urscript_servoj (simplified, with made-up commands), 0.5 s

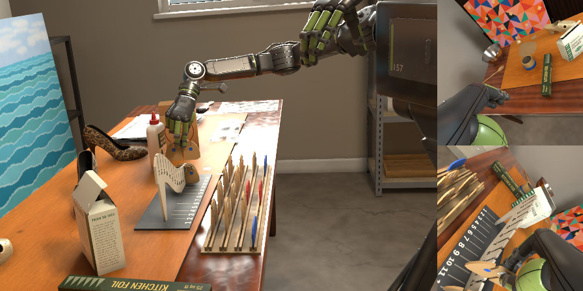R joints 45 62 -39 63 105 -63 -77, 541 -471 166, 21 -4 -98, 56 82 9, 0, tips 15 37 125, 23 50 126, 6 53 124, -10 43 56, -22 42 51. L joints 115 50 -76 114 84 -98 63, 444 183 484, 0 0 -100, -100 0 0, 96, tips 15 12 123, 21 -106 124, 4 -106 125, -13 -107 122, -28 -104 102. Torso joints 455. Base. Camera 967 943 625, -34 -89 -31, -92 38 -8
right: servoj([0.7897, 1.0886, -0.6862, 1.0931, 1.8367, -1.1064, -1.3377])
right: rq_move(255)
right: set_thumb([0.015, 0.037, 0.125])
right: set_index([0.023, 0.050, 0.126])
right: set_middle([0.006, 0.053, 0.124])
right: set_ring([-0.010, 0.043, 0.056])
right: set_little([-0.022, 0.042, 0.051])
left: servoj([1.9986, 0.8658, -1.3201, 1.9835, 1.4747, -1.7033, 1.0938])
left: rq_move(0)
left: set_thumb([0.015, 0.012, 0.123])
left: set_index([0.021, -0.106, 0.124])
left: set_middle([0.004, -0.106, 0.125])
left: set_ring([-0.013, -0.107, 0.122])
left: set_little([-0.028, -0.104, 0.102])
set_torso([0.455])
set_base([0.000, 0.000, 0.0000])

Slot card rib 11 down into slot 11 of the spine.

right: servoj([0.8520, 1.0119, -0.6906, 0.9416, 1.8266, -1.1926, -1.4887])
right: set_thumb([0.017, 0.050, 0.120])
right: set_index([0.022, 0.049, 0.124])
right: set_middle([0.006, 0.048, 0.122])
right: set_little([-0.021, 0.041, 0.052])
left: servoj([1.9991, 0.8664, -1.3195, 1.9856, 1.4758, -1.7039, 1.0955])
set_base([0.000, 0.000, 0.0002])
